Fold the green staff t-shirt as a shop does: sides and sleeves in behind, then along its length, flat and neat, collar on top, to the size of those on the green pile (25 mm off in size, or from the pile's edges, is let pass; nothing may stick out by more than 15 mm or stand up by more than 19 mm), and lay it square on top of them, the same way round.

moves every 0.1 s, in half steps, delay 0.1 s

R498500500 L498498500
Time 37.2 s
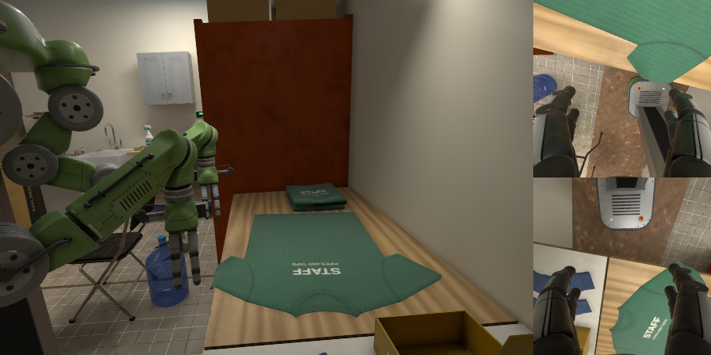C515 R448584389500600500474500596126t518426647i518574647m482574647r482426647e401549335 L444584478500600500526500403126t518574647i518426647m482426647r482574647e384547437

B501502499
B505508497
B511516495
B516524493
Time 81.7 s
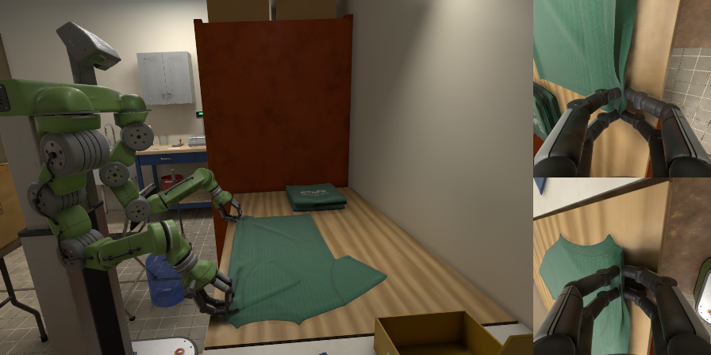C515 R464629408555584502417555495000t519490645i518507644m482507644r482491645e359596431 L456629560555584503416555496001t518509644i518492645m482491646r482505644e359597519

R500496500t500491502i500513503m500512503r500490502 L498496500t500510502i500488502m500490501r500514503
R500496500t500493502i500511503m500510502r500492502 L498496500t500508502i500490502m500492501
R500496500t500492501i500510501m500510501r500491501 L500496500t500508501i500490501m500491501r500511502
R498496500t500498500i500503500m500504500r500497500 L500496500t500503500i500497500m500496500r500504500
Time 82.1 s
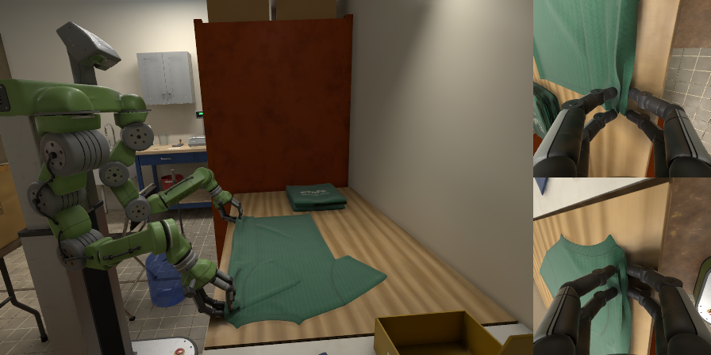C515 R464629408555584502417555495019t519483647i518517647m482517647r482483647e359596431 L456628560555584503416555496019t518518646i518483647m482483646r482517646e359597519

R498496500t500496500i500505500m500506500r500496500 L498496500t500505500i500496500m500495500r500504500
R500496500i500502500m500505500 L498496500m500497500r500502500
R500496500t500496500i500504500m500505500r500496500 Lt500504500i500496500m500496500r500504500
R498496500i500502500m500503500 L500496500
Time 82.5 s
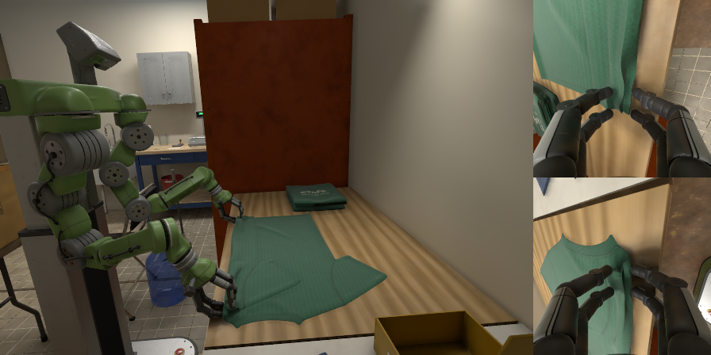C515 R464628408555584502417555495027t519478647i518522647m482522646r482479647e359595431 L456628560555584503416555496028t518523646i518478647m482478647r482522647e359597519

R498496500t500496500i500504500m500504500r500496500 Lt500503500i500496500m500496500r500504500
R500496500m500502500 L498496500
R498494500i500503500m500502500r500497500 L496496499
R494492499502500502500t500498500i500503500m500502500r500497500 L496494501t500502500i500498500m500498500r500502500
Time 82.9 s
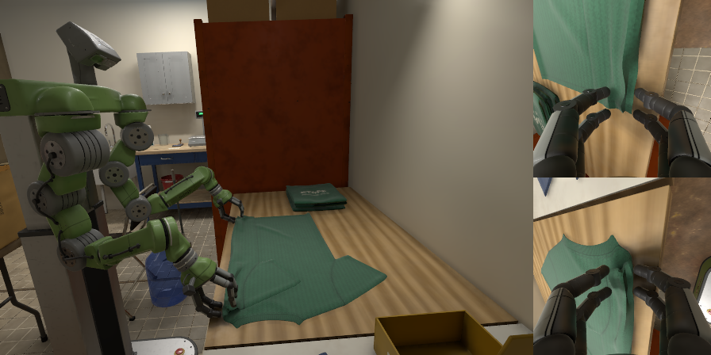C515 R464627408555584502417555495035t519474647i518525647m482526646r482475647e359595431 L456627560554584503416555496035t518526646i518474647m482474647r482526647e359596519

R490484500t500498500 L494490501
R486478499499500504500t500498500i500502500m500502500r500498500 L492486500500500502500t500502500i500498500m500498500r500502500
R498500500500500500500t500497500i500503500m500503500r500497500 L498500500500500500500
Lt500501500
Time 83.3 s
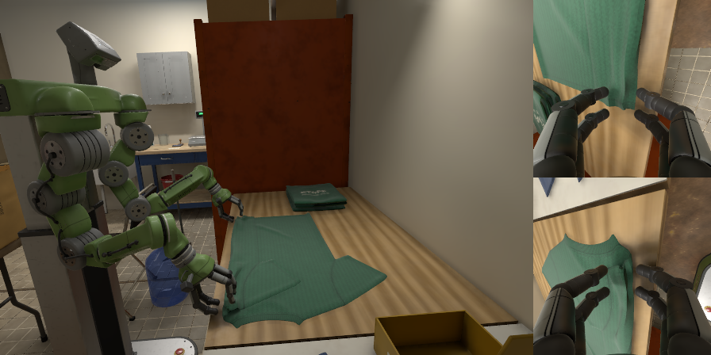C515 R462624408553585502416553495039t519472647i518528647m482528646r482472647e359595431 L455625560554584503416554496039t518527646i518473647m482473647r482527647e359596519

R504506501
hold
L500498500
hold
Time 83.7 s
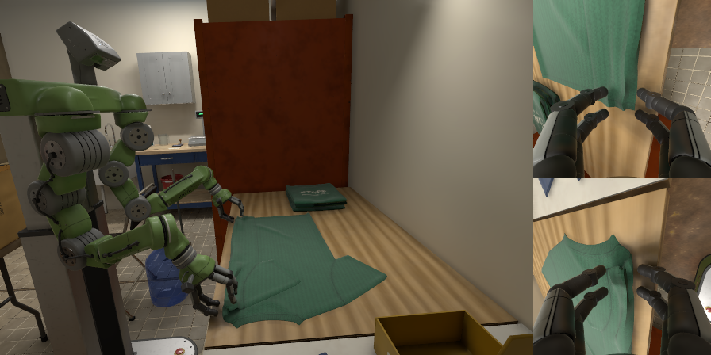C515 R463626408554584502416554496044t519470647i518530647m482530646r482470647e359595431 L456626560554584503416555496040t518528646i518472647m482472647r482528647e359596519

R498498500
R500494500500500502500 L498496500i500499500
R500488500499500506500 L498492500500500502500
R500482500500500508500 L500490500499500506500
R502476500499500512500t500499500i500501500m500501500r500499500 L502486500500500508500t500501500i500499500m500499500r500501500
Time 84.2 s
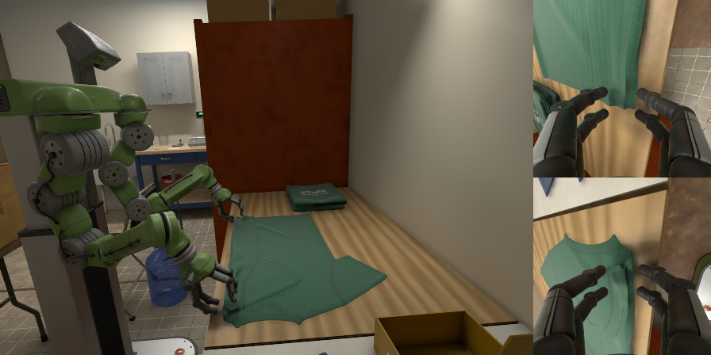C515 R463623408551586502414551496044t519470647i518530647m482530646r482470647e362594430 L456625560553585503415553495041t518528646i518471647m482472647r482528647e360596520

R504470501501500515500 L500484500500500508500
R507468504501500516500m500502500 L500480500500500510500t500502500i500498500m500498500r500502500
R509468504500500518500m500501500 L502478500499500512500t500501500i500499500m500499500r500501500
R517468508498500518500t500498500i500502500m500502500r500498500 L504476501499500514500t500502500i500498500m500498500r500502500
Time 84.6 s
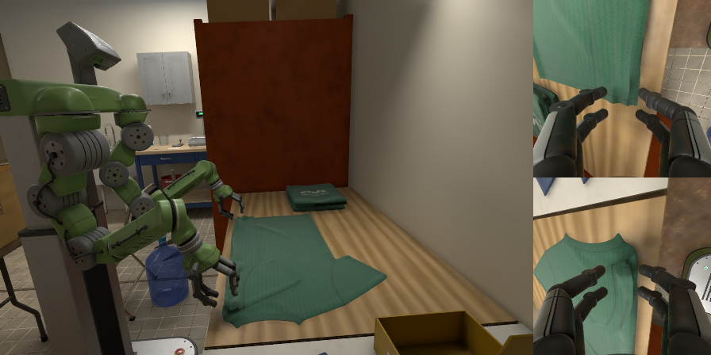C515 R464617408541591502409541496045t519469647i518531647m482531646r482469647e371592427 L456621560547588503412547496043t518530647i518470647m482471647r482529647e364594523

R525470516499500516500t500499500i500501500m500500501r500499500 L504478501497500514500t500501500i500499500m500499500r500501500
R536470522499500514500t500498500i500503500m500502500r500497500 L504478499497502512500t500502500i500498500m500498500r500502500
R543472528499500514500t500499500i500501500m500501500r500499500 L506480499499502512500t500501500i500499500m500499500r500501500
R547476530499500514500t500498500i500503500m500502500r500497500 L510480500499500512500t500502500i500498500m500498500r500502500
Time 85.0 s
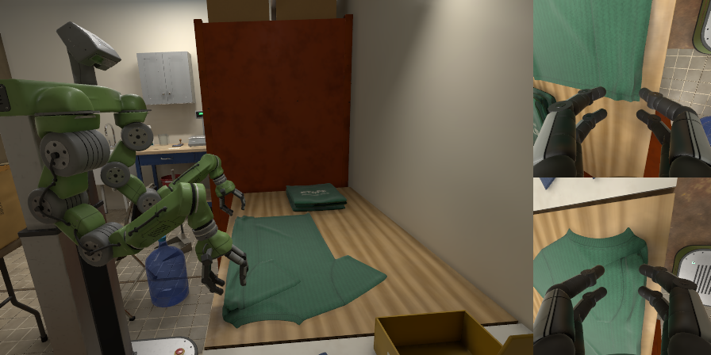C515 R471612412531595501405531496049t519468647i518533647m482533647r482467647e384587424 L457617560538592502408538496046t518531647i518469647m482469647r482531647e371591526

R548480533499500512500t500499500i500501500m500501500r500500499 L514478503499500512500t500501500i500499500m500499500r500501500
R551486531499500512500t500498500i500502500m500502500r500498500 L516480501499500514500t500502500i500498500m500497500r500503500
R547492529499500512500 L518480502499500512500t500501500i500499500m500499500r500501500
R545494528500500510500r500498500 L520482500499500512500t500502500i500498500m500497500r500503500
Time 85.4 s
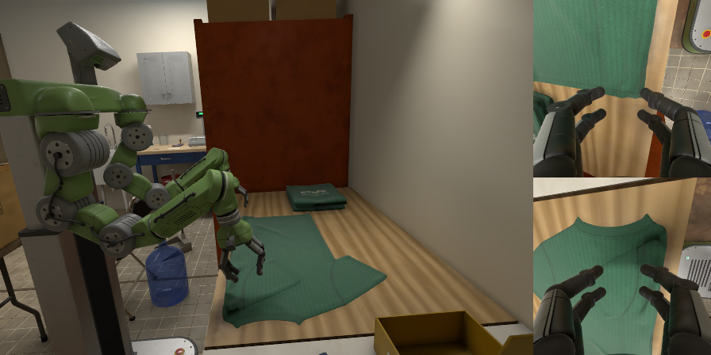C515 R481609419521598501402521496052t519466647i518534647m482534647r482466647e399580424 L460613560530596501405530495049t518533646i518467647m482467647r482533647e379587530

R543496530500500508500 L520484500499500512500t500501500i500499500m500499500r500501500
R545498528501500506500 L520486500499500512500t500502500i500498500m500498500r500502500
R547498529501500506500 L520490502499500512500i500498500
R547498529501500506500t500499500i500501500m500501500 L520492500499500512500
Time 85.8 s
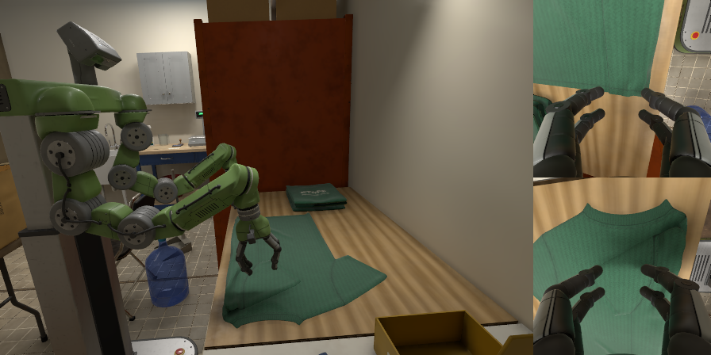C515 R491609425514599501401514496053t519465647i518534647m482535647r482465647e411576426 L465611560521598501402521495053t518535646i518466647m482466647r482534647e387581533

R547498529499500506500 L520492500499500512500i500499500
R549498529499500506500 L520492500500500510500i500499500m500499500r500501500
R549498529501500506500 L522494501498500510500
R549496531501500506500 L522494501498500510500
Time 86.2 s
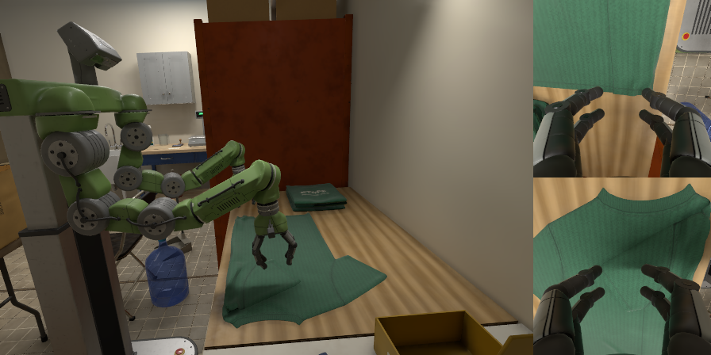C515 R502609431508600500400508496054t519465647i518535647m482535647r482465647e423570428 L470610561512599500401512495054t518535646i518465647m482465647r482535647e395576535

R551498529501500506500r500499500 L524494501499500512500
R549498529501498506500i500501500 L522494501500500510500t500501500m500499500r500501500
R546498526499500506500 L520496500500500508500
R538498523499500504500 L516498499500500508500
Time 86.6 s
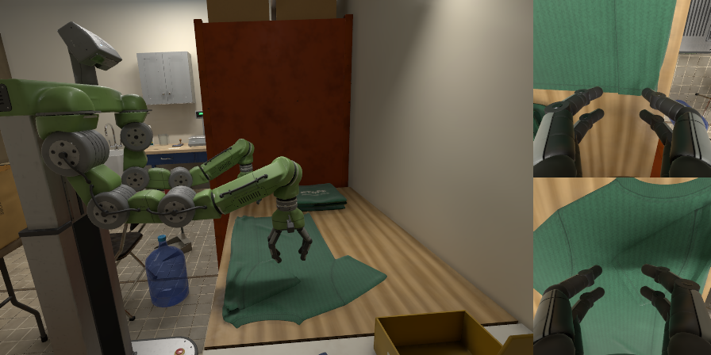C515 R513609437501600500400501495055t519465647i518536647m482535647r482464646e436563431 L475609561503600500400503495055t518536646i518465647m482465647r482535647e403571537

R529498518 L513496499501500506500e523476505
R520498512502500500500 L508496500499500504500
R513496507 L504496499500500502500
R506498501500500500500
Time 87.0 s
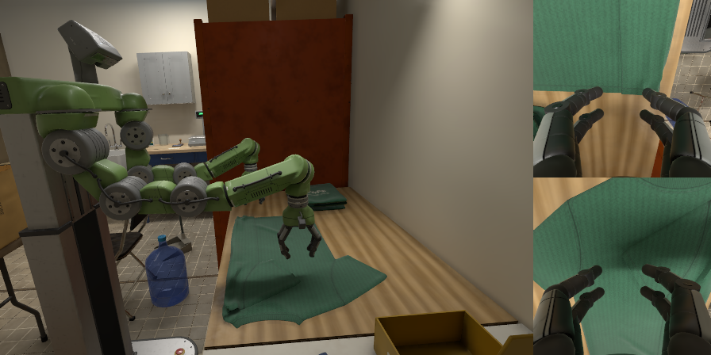C515 R518609440500600500400500495055t519465647i518536646m482535647r482464646e441558433 L477609561500600500400500495055t518536646i518465647m482464647r482536647e406568538

R500498500
hold
hold
hold
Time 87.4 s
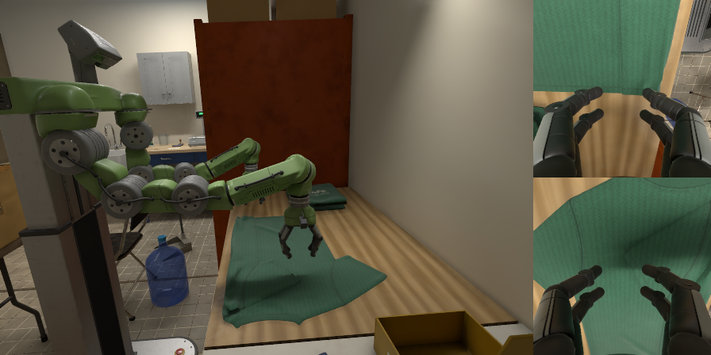C515 R518609440500600500400500495055t519465647i518536646m482535647r482464646e442558433 L477609561500600500400500495055t518536646i518465647m482464647r482536647e406568537

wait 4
R493498496 L496498499
R487498493i500499500r500501500 L494500499i500501500m500501500r500499500
R478498487 L492502498t500499500i500501500
R471498483t500502500i500498500m500498500r500502500 L490504498t500498500m500502500r500498500
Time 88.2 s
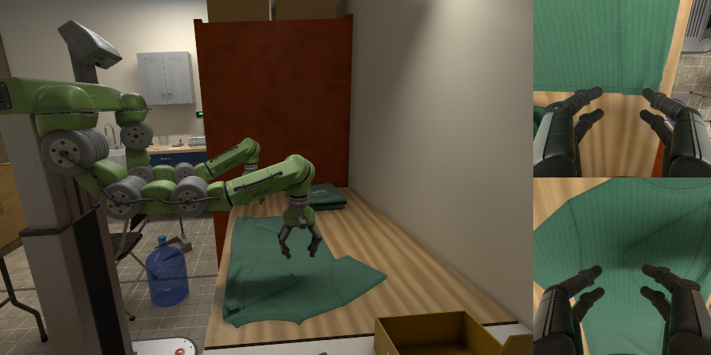C515 R517609439500600500400500495055t519465647i518536647m482535647r482464646e440559432 L477609561500600500400500495055t518536646i518465647m482465647r482535647e406568537

R461500479t500504499i500495499m500494499r500505499 L486506497t500496499i500505499m500505499r500495499
R454502476t500502500i500498500m500498500r500502500 L484508499t500498500i500502500m500502500r500498500
R447502470t500503500i500496500m500496500r500504500 L482510500t500498500i500504500m500504500r500496500
R444502467t500506499i500491499m500491499r500509499 L482510500t500494500i500509499m500509499r500491499
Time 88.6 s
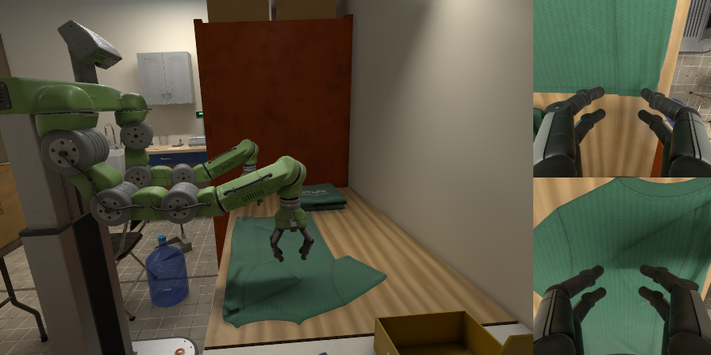C515 R508609435501600500400501495049t519467646i518532646m482532646r482468646e431564430 L474611561500600500400500495049t518533646i518468646m482468646r482532646e403570537

R442504467t500501500i500499500m500498500r500501500 L480512498t500499500i500502500m500501500r500499500
R442506467t500505499i500493499m500493499r500507499 L480512498t500495500i500507499m500507499r500493499
R444508465t500500501i500502501m500502501r500498501 L480512500t500500501i500498501m500498501r500502501
R446508468t500501501i500500501m500501501r500500501 L482510500t500498501i500499501m500500501r500500501
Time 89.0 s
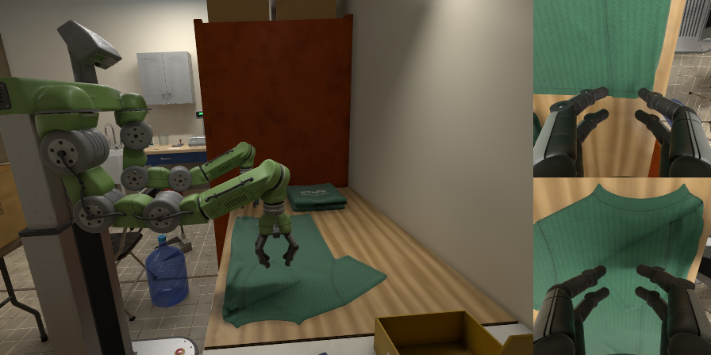C515 R495610427501600500400501495038t519472646i518527646m482526646r482473646e420569427 L470614560500600500400500495038t518528646i518474646m482474646r482526646e399572536

R446508468t500502500i500497500m500497500r500503500 L482510498
R446508468t500502500i500499500m500499500r500501500 L482512498t500499500i500501500
R445510470t500503499i500495499m500495499r500505499 L482512498t500498500m500501500r500499500
R445512470t500501500i500499500m500499500r500501500 L480512498t500497500i500503500m500503500r500497500
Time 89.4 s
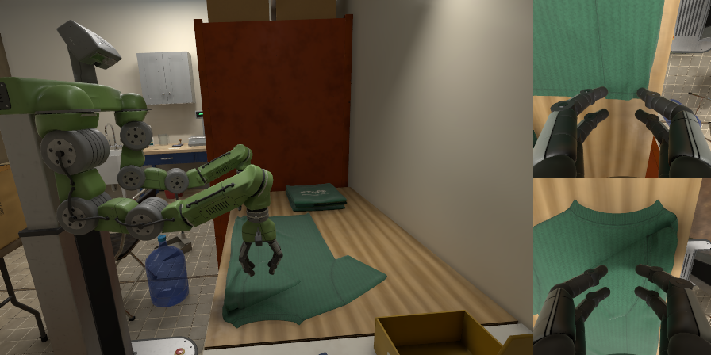C515 R484612421501600500400501495036t519474646i518526646m482525646r482474646e410572424 L466616560500600500400500495039t518528647i518473647m482472647r482528647e396574535

R448518468t500502499i500496499m500496499r500504499 L480510500t500496499i500505499m500505499r500495499
R448522468t500505499i500492498m500492498r500508498 L482510500i500502500m500502500r500498500
R451524473t500499500i500500501m500499500r500500501 L482512498t500497499i500504499m500504499r500496499
R456524476t500503500i500496499m500495499r500504499 L484510499t500494499i500508498m500508498r500492498
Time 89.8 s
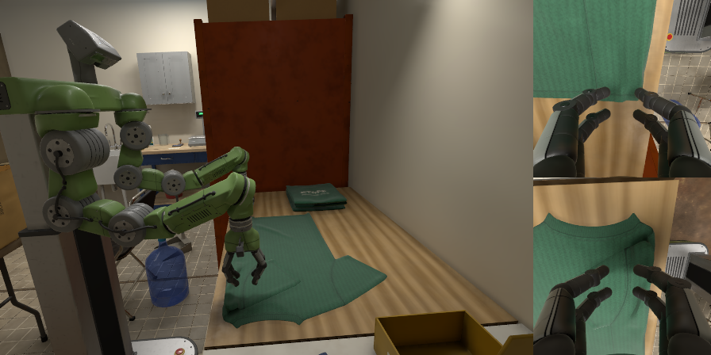C515 R475616416501600500400501495028t519477645i518521645m482520645r482479645e399576423 L463619560500600500400500495032t518524646i518476646m482475646r482525646e393576534

R465522480t500499501i500503501m500504501r500497501 L486508499t500499500i500502500m500502500r500498500
R473518484t500501500i500497500m500498500r500502500 L490506500t500496499i500506499m500506499r500494499
R480512490t500500501i500503501m500504501r500497501 L492504500t500503501i500496501m500497501r500503501
R487508493
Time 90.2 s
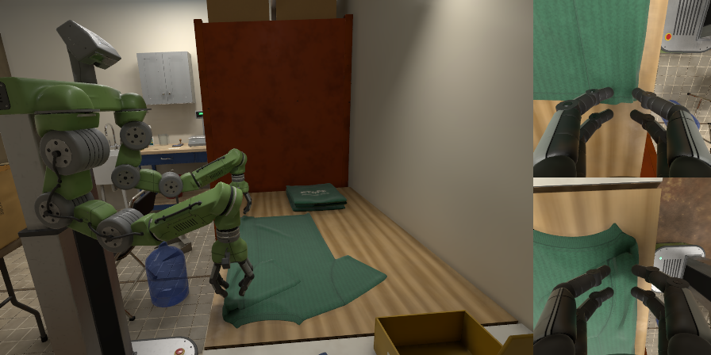C515 R468620412500600500400500495028t519477646i518521646m482520646r482479646e394578423 L461620560500600500400500495023t518520646i518481645m482480646r482520646e391577534

Rm500503501 L496500499r500504501
L498500500i500498501
R498500500
hold
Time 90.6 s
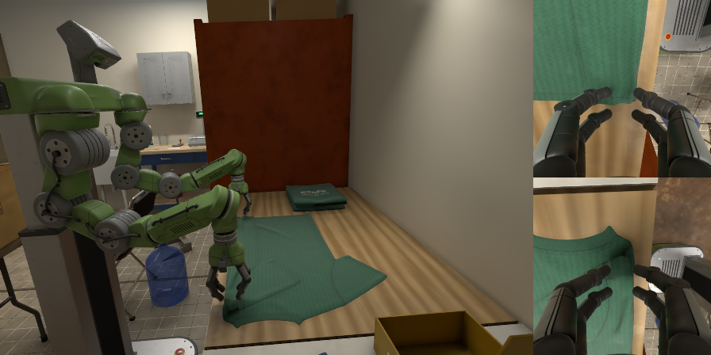C515 R467621411500600500400500495030t519477647i518523646m482523647r482477646e393578423 L461621560500600500400500495030t518523647i518477647m482477646r482523646e391577534

hold
R498500502 L498500500
R498502502 L498502500t500501500i500499500m500498500r500502500
R497504503 L500504498
R495506505m500499500 L501508496t500503500i500497500m500497500r500503500
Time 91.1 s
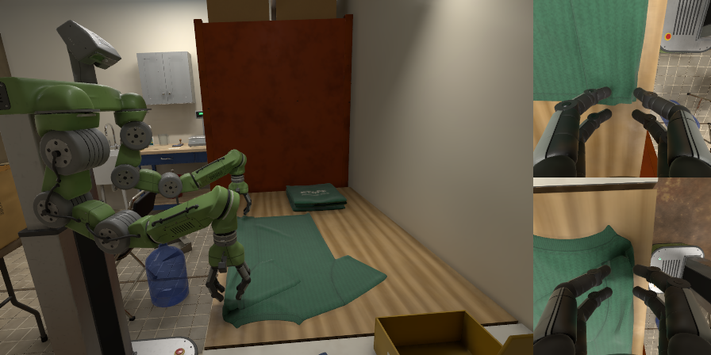C515 R467621412500600500400500495030t519477647i518523646m482523647r482477646e393579423 L461621560500600500400500495032t518524647i518476647m482476646r482524647e391577533

R495510505i500499500r500501500 L501510496
R495512505 L500512498i500497500m500498500r500502500
R497512505 L500512498t500502500i500497500m500497500r500502500
R497512505i500501500r500499500 L498512498t500502500r500503500
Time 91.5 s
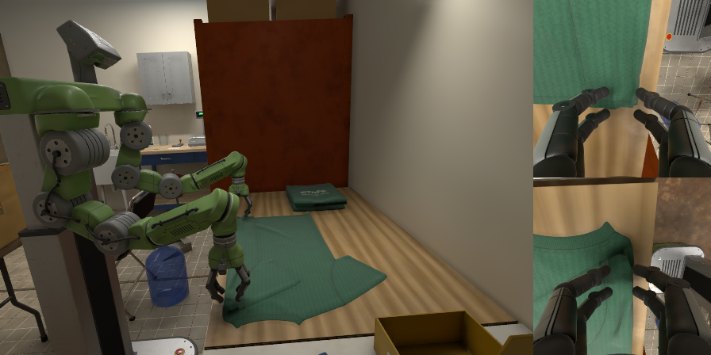C515 R466624413500600500400500495029t519477647i518522646m482523647r482478646e392580424 L461624559500600500400500495038t518527647i518473647m482473646r482527647e391579533

R498514502t500501500i500499500r500500501 L498512498t500503500i500498500m500497500
R498514502 L498512498t500502500
R498512500i500499500r500501500 L500512500
R498512500 L500512500
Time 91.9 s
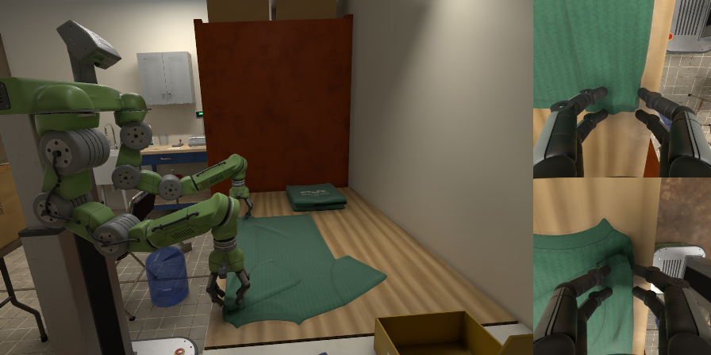C515 R466627413500600500400500495028t519478647i518522646m482523647r482477647e392582424 L461627559500600500400500495042t518529647i518471647m482471646r482529647e390580533

R498512500 L498512500
R498510500 L498510500
R498508500 L498508500
Rt500499500i500502500m500501500r500498500 Lt500501500i500498500m500498500r500502500
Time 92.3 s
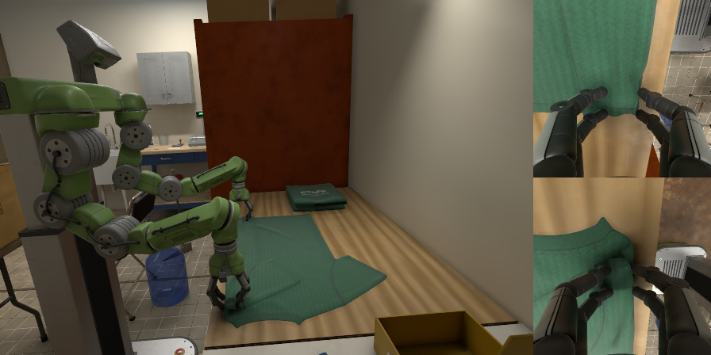C515 R466629413500600500400500495028t519478647i518522646m482523647r482478646e391583424 L461629559500600500400500495042t518529647i518471647m482471646r482529647e390581533

R500502500
R502500500t500497500i500503500m500502500r500496500 L500500500t500502500i500497500m500497501r500503500
R502500500t500496500m500502500 L504500501t500502500i500496500m500497501
R502500500t500495500i500502500m500502500r500495501 L504500499t500502500i500496500m500496501r500502500
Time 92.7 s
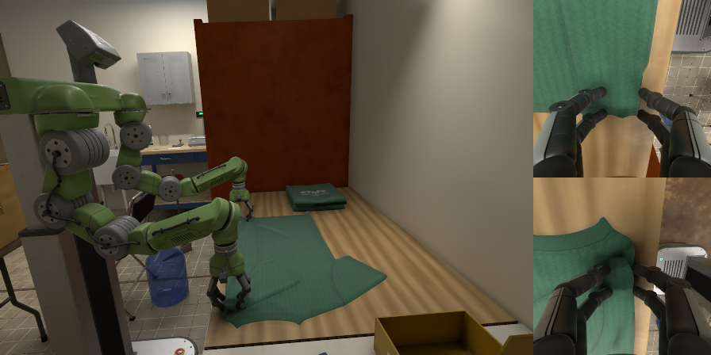C515 R467630413500600500400500495033t519475646i518525646m482524647r482476646e392583424 L462629559500600500400500495047t518531647i518469647m482469647r482532647e391581533

R502500500t500496500i500502500m500502500r500495501 L502500498t500503500i500495500m500495500r500503500
R502500500t500495500i500503500m500503500r500493501 L502500500i500495500r500502500
R502500500m500503500 L502500500t500503500i500494500m500494500r500503500
R502500500t500495500i500504500m500504500r500493500 L502500500m500495500
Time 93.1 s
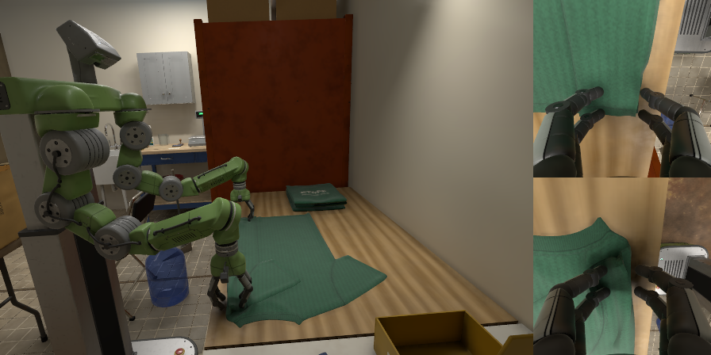C515 R467629413500600500400500495041t519470646i518527646m482527647r482472646e392583424 L463629559500600500400500495054t518534647i518464647m482465647r482534647e391581533

R502500498r500494500 L502500498t500503500i500494499m500494499r500504500
R504500499t500496500i500503500m500503500r500493500 L504500499t500503500m500494499
Lt500504500i500495500m500494500r500504500
R502500500t500497500i500503500m500503500r500494501 L502500500i500496500m500495500r500503500
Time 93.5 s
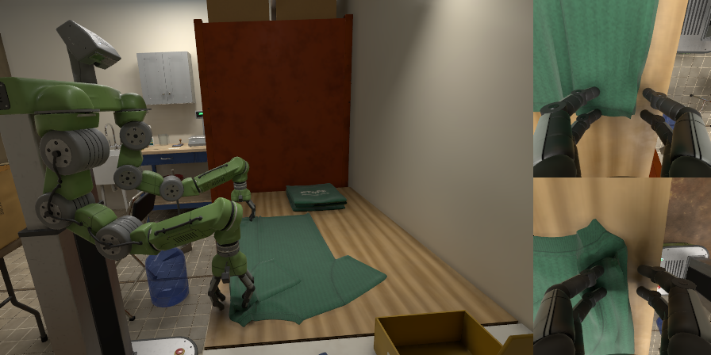C515 R468629413500600500400500495047t519467646i518530646m482530647r482467646e393583424 L463629559500600500400500495061t518537647i518460646m482460646r482537647e392581534

R502500500 L502500500t500503500i500496500m500495500r500503500
R502500500t500497500i500503500m500503500r500495501 L502498500t500503500i500495500m500495500r500504500
R502500500t500499500 L502498500t500503500
R502500500t500501500 L502500500
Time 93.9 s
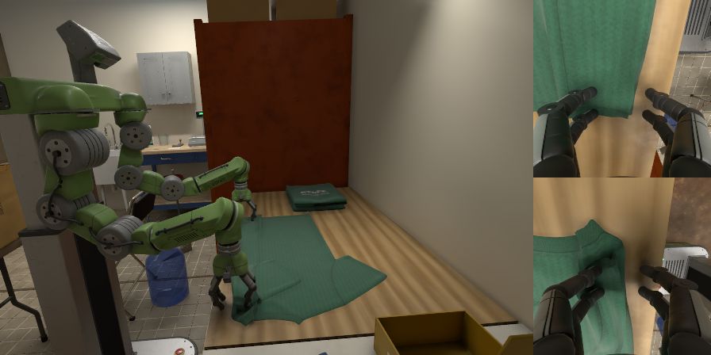C515 R469629413500600500400500495052t519464646i518533646m482533647r482464647e394583423 L464629559500600500400500495069t518541647i518455646m482455646r482541647e393581534

Rm500501500r500497500 L502500500i500499500m500499501
Rt500501500i500499500m500498500r500499500 Lm500500501
Rt500504500i500493499m500492499r500507499 Li500501501m500501501
Rt500505500i500492499m500491499r500509499 Lm500502500
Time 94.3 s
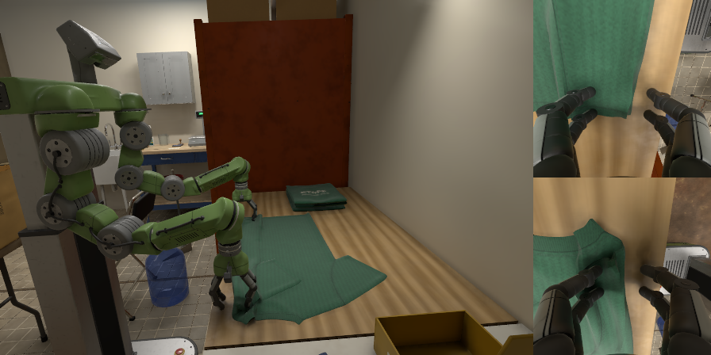C515 R469629414500600500400500495050t519466646i518532646m482532647r482465647e394583423 L464629560500600500400500495071t518542647i518455646m482455647r482542647e393581534

Li500502501m500502500
Rt500503500i500496500 Li500502500m500503500
Rt500503500r500503500 Li500502500
Rt500502500 Lm500503500
Li500502500
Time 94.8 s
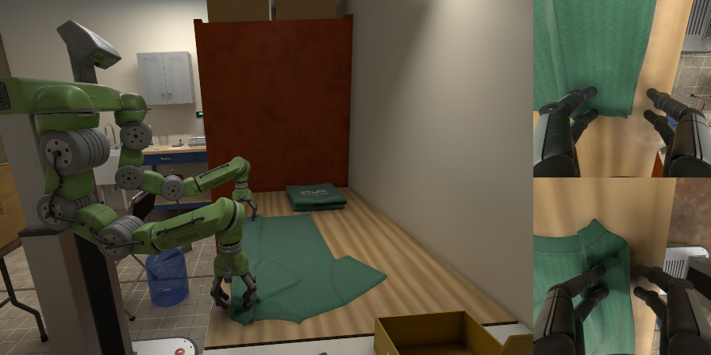C515 R469630414500600500400500495037t519472646i518525646m482525646r482473646e394583423 L465629560500600500400500495069t518542647i518457647m482457647r482542647e393581534

L496500499
R496500499i500501501m500501501r500499501 L494500499m500502500
R494500499i500502501m500502501 L492500498
R490500500t500496500i500507501m500507501r500495501 L490500498m500502500
R490500500t500499500i500503500m500504500r500499500 L488500499
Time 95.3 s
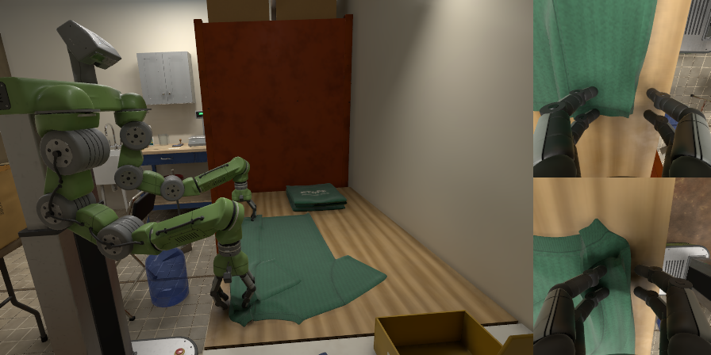C515 R469629413500600500400500495038t519472646i518526646m482526647r482472647e393583424 L464629559501600500400501495068t518542647i518458647m482458647r482542647e392581533

R490500500t500496500i500506500m500506500r500495500 L488500499
R490500498t500499500i500502500m500502500r500499500 L488500499i500501499
R490500498t500497500i500503500m500502500r500497500 L488500499
R490500500t500499500i500501500 L488500499
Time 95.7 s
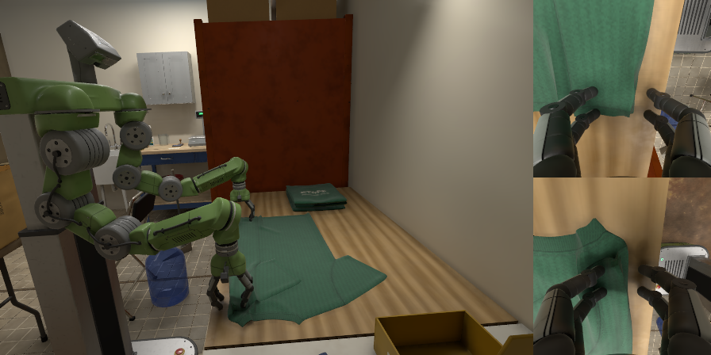C515 R467629413500600500400500495047t519468646i518531647m482531647r482468647e392583424 L461629559501600500400501495067t518542647i518458646m482459647r482542647e390581533

R490502500t500500501 L488498499
R490500500t500500501 L488500499m500501500
R490500498t500502500i500497500m500496500r500503500 L488500499i500500501m500500499
R488502497t500506498i500491498m500490498r500510498 L488500499m500500499
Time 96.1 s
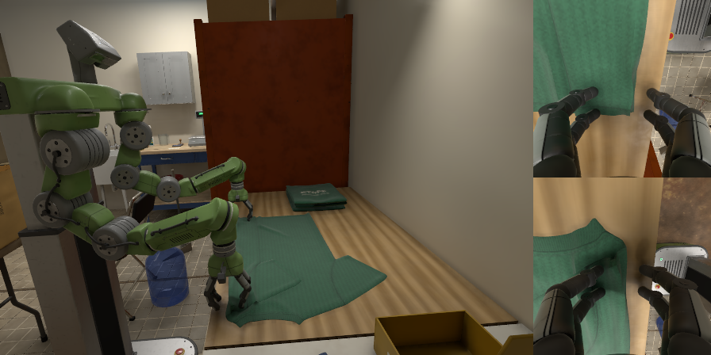C515 R465629413500600500400500495048t519467647i518532647m482531647r482466647e390584424 L459629559501600500400501495067t518542647i518458646m482459646r482542647e388582532

R490502498t500508498i500489498m500489498r500512498 L488500497m500499500
R492500500t500505499i500493499m500493499r500508499 L490500498
R494500501i500498500m500498500r500503500 L492498500
R494500499t500498501i500504501m500504501r500498501 L494498501
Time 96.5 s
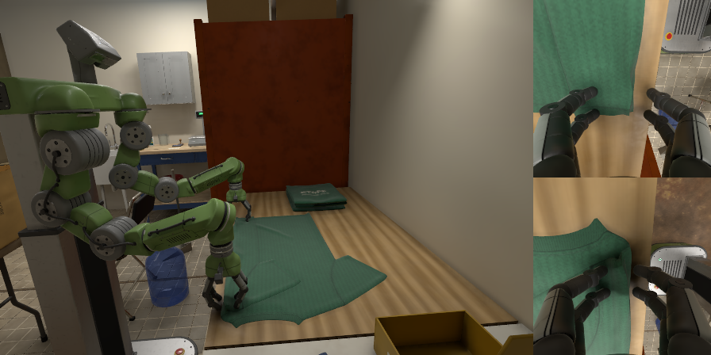C515 R463630413500600500400500495033t519474646i518523645m482522645r482475645e389584424 L457629559501600500400501495068t518542647i518458647m482457646r482542647e386582532

R496500499t500496501i500507501m500508501r500495501 L496500499
Rt500496501i500508501m500509501r500494501
Rt500496501m500506501r500494501 L498500500m500501501
Rr500495501 Lm500502501
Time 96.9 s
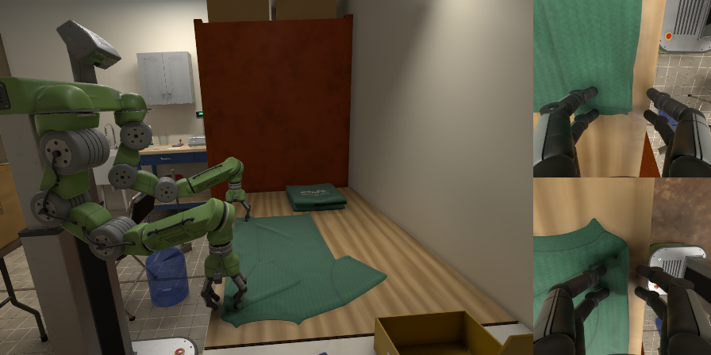C515 R463630413500600500400500495042t519470646i518529646m482529646r482472646e388584424 L457629559500600500400500495068t518542647i518458647m482457646r482542647e386582532

Rr500496501 Li500501499
Lm500502500
R498498500t500499500r500497501 L498498500i500501500
R498496500t500501500i500499500m500498500r500499501 L500496500t500498500i500502500r500498500
R500490500t500504499i500496500m500495499r500504500 L500492498i500504500m500503499r500497500
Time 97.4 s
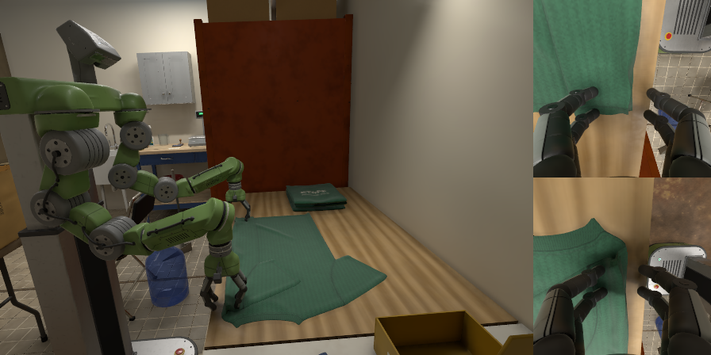C515 R463629413500600500400500495046t519469647i518531646m482531647r482469647e388584424 L457629559500600500400500495067t518541647i518459646m482458647r482542647e386582532

R500486498t500508498i500490498m500490498r500511498 L502490498t500493499i500510499m500509499r500490499
R500484498t500514497i500482496m500482495r500519495 L503490497t500497500i500503500m500503500r500497500
R500486498t500517495i500477492m500477492r500524492 L505492497t500495500i500506500m500506500r500494500
R502490498t500517495i500478492m500478492r500522492 L505494497t500500501i500500501m500501501r500500501
